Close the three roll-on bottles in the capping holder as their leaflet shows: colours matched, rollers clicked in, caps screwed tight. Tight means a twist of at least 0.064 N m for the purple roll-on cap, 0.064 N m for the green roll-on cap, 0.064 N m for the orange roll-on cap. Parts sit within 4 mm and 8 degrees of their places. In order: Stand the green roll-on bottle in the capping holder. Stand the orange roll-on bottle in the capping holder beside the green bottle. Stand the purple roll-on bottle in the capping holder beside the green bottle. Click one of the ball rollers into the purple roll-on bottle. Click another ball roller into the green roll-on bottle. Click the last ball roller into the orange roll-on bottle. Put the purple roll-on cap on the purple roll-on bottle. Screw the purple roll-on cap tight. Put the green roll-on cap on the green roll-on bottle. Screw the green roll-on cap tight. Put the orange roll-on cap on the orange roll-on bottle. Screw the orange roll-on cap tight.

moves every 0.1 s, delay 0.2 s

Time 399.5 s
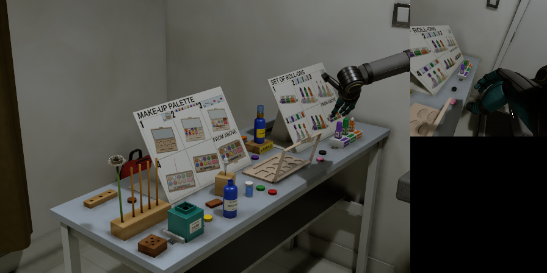C520 R609631659466585541576500565033t512516604i518562605m504563605e683578632

hold
hold
hold
R500500501
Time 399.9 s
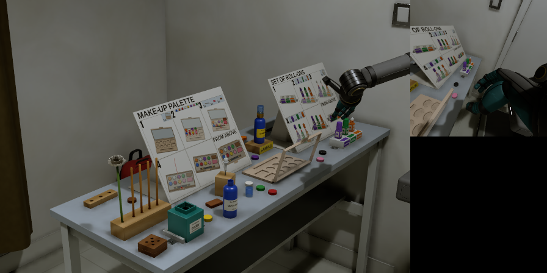C520 R609631655465585540574499567033t512516604i518562605m504563605e683578631

hold
B500502499
B499506498
B498511497
B497515496
B497520495
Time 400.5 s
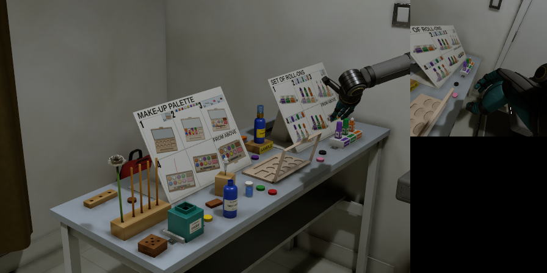C520 R608631655465585540574500567033t512516604i518562605m504563605e682578630

B496525493
B496530492
B495534491
B494538490
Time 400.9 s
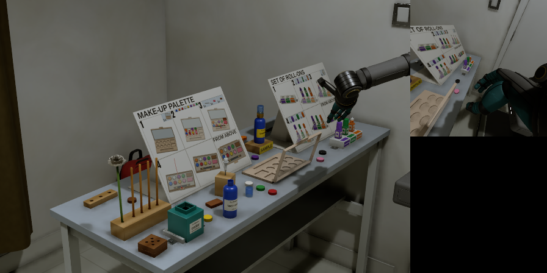C520 R603631648466585540576500565033t512516604i518562605m504563605e676578622

B493541488
B493545487
B493550486
B492554485
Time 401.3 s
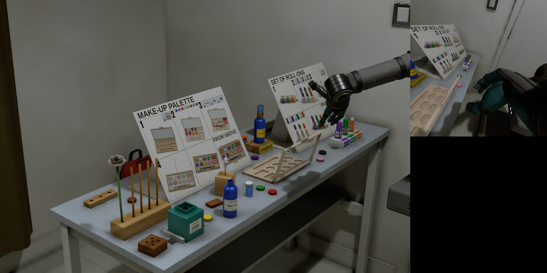C520 R594631638467585542578500563033t512516604i518562605m504563605e667578609

B491557484
B491560483
B491563483
B490566482
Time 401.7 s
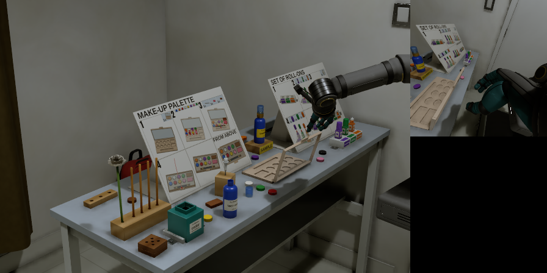C520 R581631624469585543581500559033t512516604i518562605m504563605e653578592

B490569481
B490571480
B489573480
B489575479
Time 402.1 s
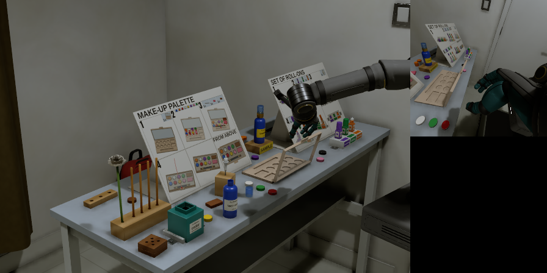C520 R565631608471585545584499555033t512516604i518562605m504563605e635578573

B489577479
B489578478
B488579478
B488580478
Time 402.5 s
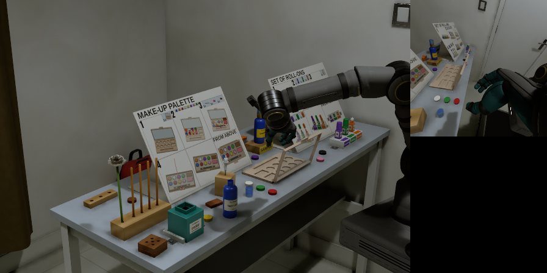C520 R546631592474585546587499550033t512516604i518562605m504563605e614578552

B488580478
B489581478
B489581477
B489581477
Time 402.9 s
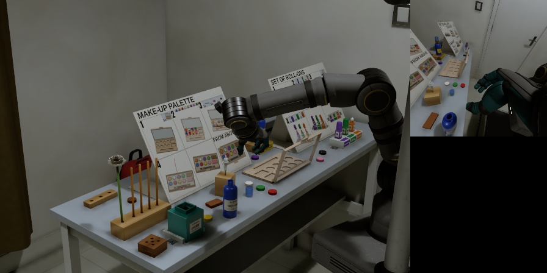C520 R525631576477585548590499544033t512516604i518562605m504563605e590578532

B488579478
B488579479
B489578479
B489576479
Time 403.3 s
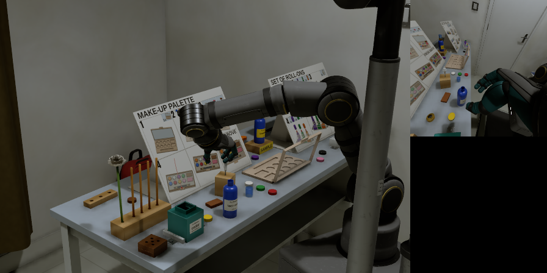C520 R506631563480585549592499539033t512516604i518562605m504563605e571578518

B489574479
B489573479
B490571480
B490568481
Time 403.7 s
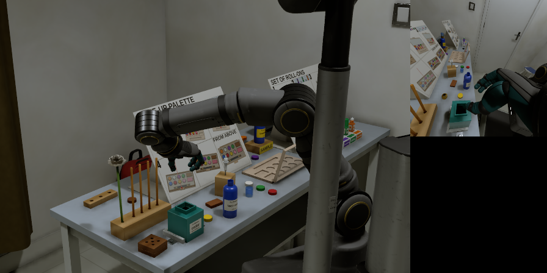C520 R482631548483585550594500533033t512516604i518562605m504563605e541578497

B490565482
B491563483
B491560484
B492556484
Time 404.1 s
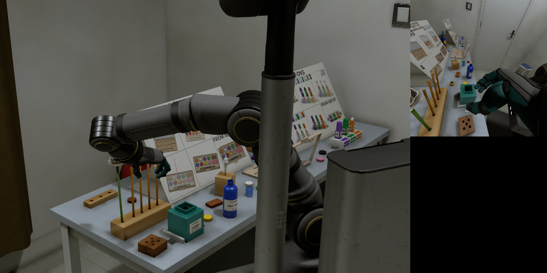C520 R465631539485585551596499529033t512516604i518562605m504563605e524578487

B492552485
B493549486
B493545488
B494541489
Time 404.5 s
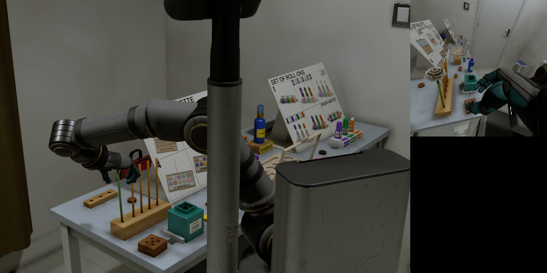C520 R446631531488585552597499524033t512516604i518562605m504563605e500578474

B494537490
B495533491
B495528492
B496524493
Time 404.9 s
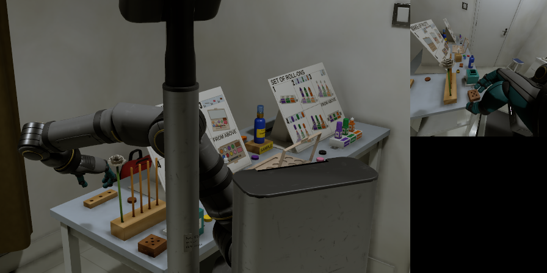C520 R435631526489585552598499521033t512516604i518562605m504563605e487578468

B497519494
B498515496
B499510498
B499505499
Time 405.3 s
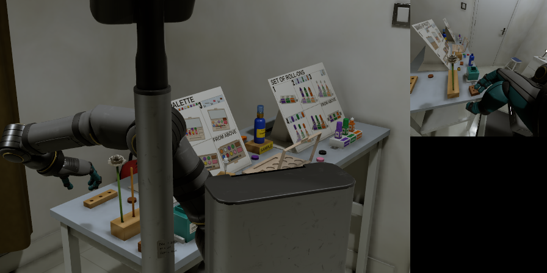C520 R428631523490585552598499520033t512516604i518562605m504563605e480578464

hold
hold
hold
hold
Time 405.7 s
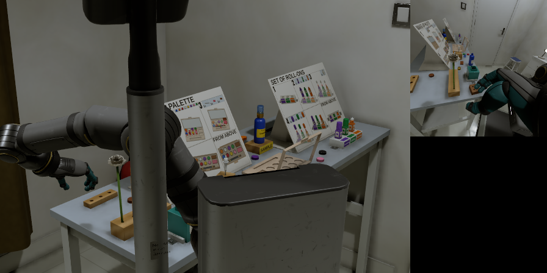C520 R427631523490585552598499519033t512516604i518562605m504563605e479578464

B500501499
B500504496
B499507493
B499511489
B498515485
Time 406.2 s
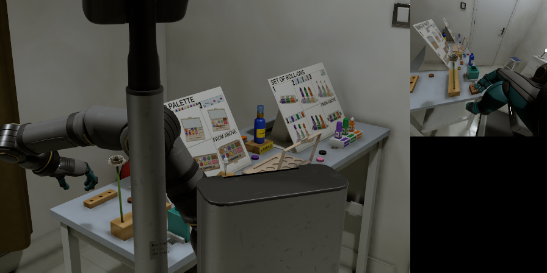C520 R427631523491585552598499519033t512516604i518562605m504563605e477578464

B498519481
B498523477
B498526474
B498530470
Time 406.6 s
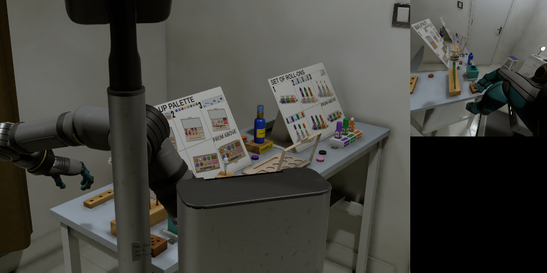C520 R424631525493585553599500514033t512516604i518562605m504563605e471578463

B497534466
B497538463
B497541460
B497544456
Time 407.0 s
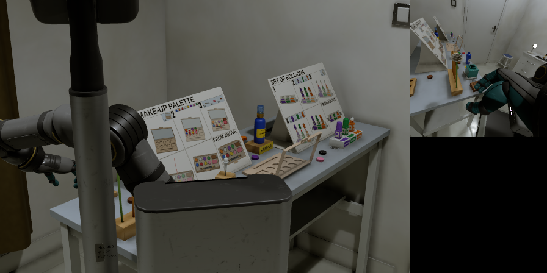C520 R419631528497585553600500506033t512516604i518562605m504563605e463578462

B497547452
B497550449
B497553447
B496556444
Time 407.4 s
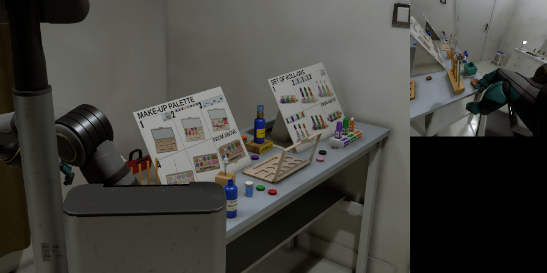C520 R413631533504585553600500493033t512516604i518562605m504563605e448578462

B496559441
B496562438
B497565436
B497567434
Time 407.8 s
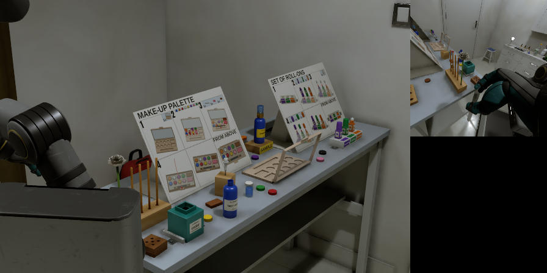C520 R404631541514585551597500475033t512516604i518562605m504563605e424578466

B497569431
B497570429
B497573427
B497575426
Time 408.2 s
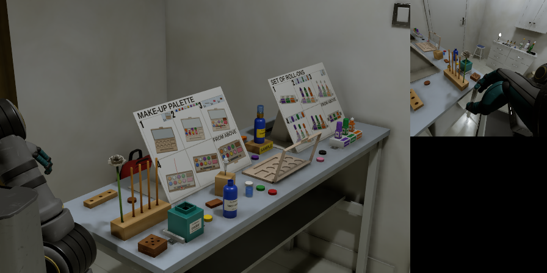C520 R397631551522585548591500459033t512516604i518562605m504563605e408578472

B496576424
B497577422
B497579421
B497580420
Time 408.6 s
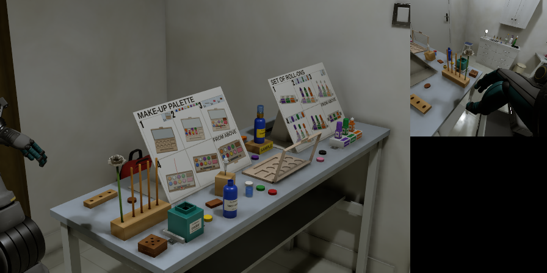C520 R392631564532585543581499441033t512516604i518562605m504563605e386578484

B497581419
B497581419
B497582419
B497582418
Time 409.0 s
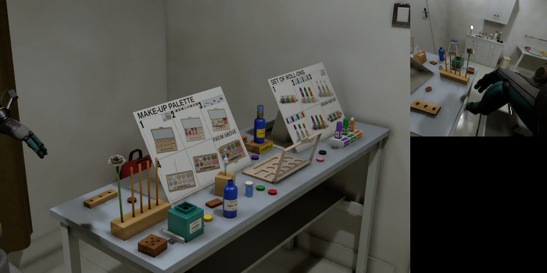C520 R389631579540585534565500424033t512516604i518562605m504563605e365578502

B497582417
B497582417
B497582418
B497582419
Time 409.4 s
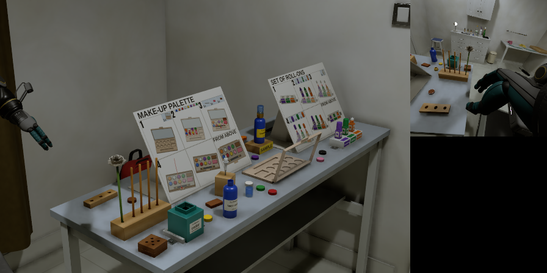C520 R390631594547585524546499411033t512516604i518562605m504563605e349578525

B497581419
B497580420
B497579421
B497578422
